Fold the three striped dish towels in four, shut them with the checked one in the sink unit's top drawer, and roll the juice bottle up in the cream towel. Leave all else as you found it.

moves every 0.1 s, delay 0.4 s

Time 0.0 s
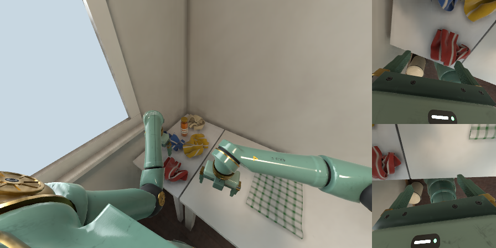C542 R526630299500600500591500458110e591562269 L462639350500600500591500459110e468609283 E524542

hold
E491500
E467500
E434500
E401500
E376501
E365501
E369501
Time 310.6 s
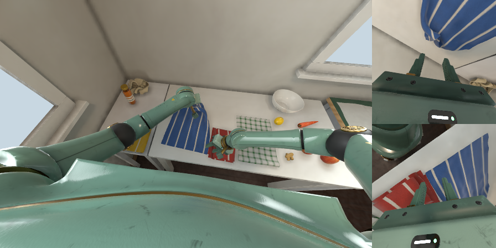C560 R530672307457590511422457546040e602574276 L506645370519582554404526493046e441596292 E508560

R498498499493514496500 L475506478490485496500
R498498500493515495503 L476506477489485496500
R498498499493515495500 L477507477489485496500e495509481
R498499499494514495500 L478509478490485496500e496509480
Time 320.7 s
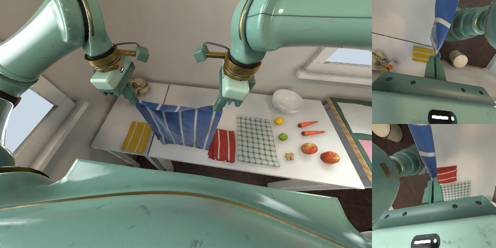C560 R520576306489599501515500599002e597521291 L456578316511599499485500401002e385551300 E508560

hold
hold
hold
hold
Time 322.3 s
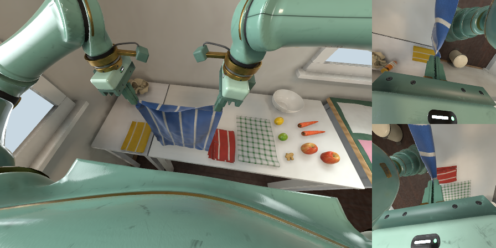C560 R520576306489599501515500599002e597521291 L456578316511599499485500401002e385551300 E508560

hold
hold
hold
hold
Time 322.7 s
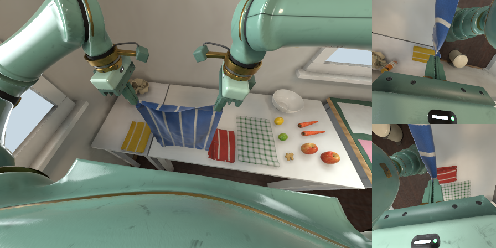C560 R520576306489599501515500599002e597521291 L456578316511599499485500401002e385551300 E508560

hold
hold
hold
R497502484494499500500 L496499485495500501500
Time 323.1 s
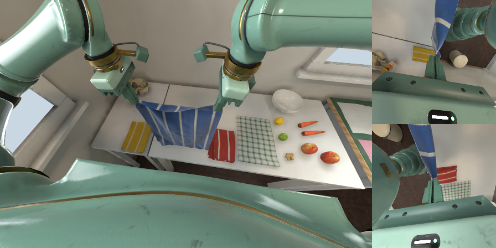C560 R520576306489599501515500599002e597521291 L456578316511599499485500401002e385551300 E508560

R495505468489499501500 L492498471491500502500
R494507461486499502500 L490497464490500502500
R494507462485499502500 L490497464489501501500
R495508466485499502500 L491500467488501501500
R495511471487500502500 L493504472489501502500
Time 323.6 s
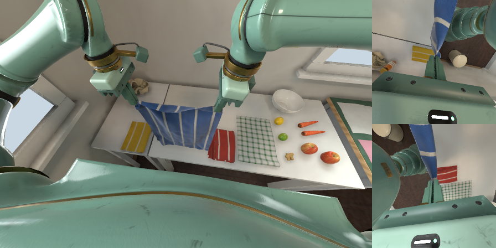C560 R520577304489599498515504599002e597521291 L455578314510599496485497401002e384550299 E508560

R496516478492500501500 L495511479493500501500e496508492
R498520486 L496517487497500501500
R499523493 L498522493
R500526496 L499525496
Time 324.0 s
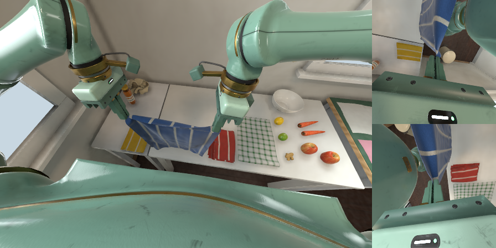C560 R517580289487597478513524596002e596524292 L451578300508598481484482403002e380547296 E508560

R501527499 L500526498
R501525499500500500500 L500524499
R500515499 L500515499
R500505499 L500505499
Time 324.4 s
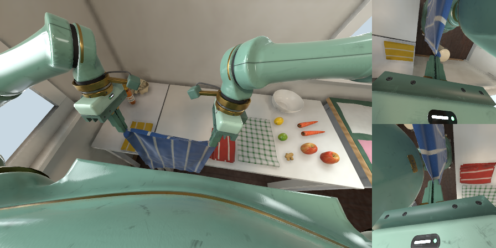C560 R516587282486595471513531594002e596531293 L449584294506597475485476404002e378552292 E508560

hold
hold
hold
hold
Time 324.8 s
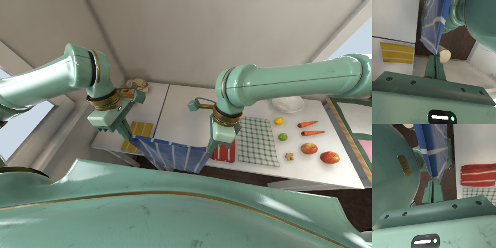C560 R516598281486594471512531594002e596538293 L449595293506596474484476404002e378558289 E508560

hold
hold
hold
hold
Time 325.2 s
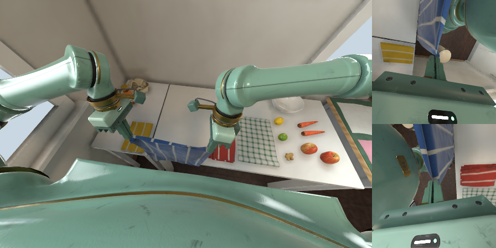C560 R516598281486595471513531594002e596538293 L449595293506597475484476404002e378558289 E508560

hold
hold
hold
hold
